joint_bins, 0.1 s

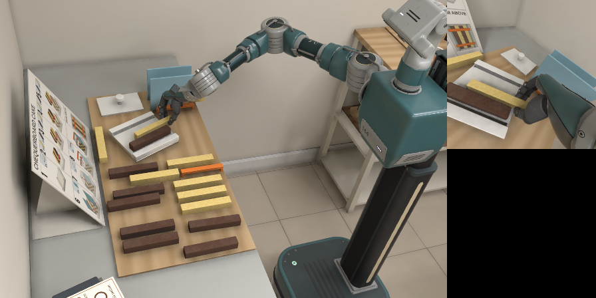R joints 78 65 -89 95 44 -76 112, 603 -395 63, 24 11 -96, 38 -93 -1, 17, tips 15 29 124, 24 60 126, 6 62 125, -10 43 56, -22 42 50. Torso joints 638. Base. Camera 907 832 1128, -29 -67 -68, -95 31 10

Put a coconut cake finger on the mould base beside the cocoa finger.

127 128 128 128 127 129 129 4 128 128 128 128 128 128 128 128 128 128 128 128 128 128 128 128 128 128 128
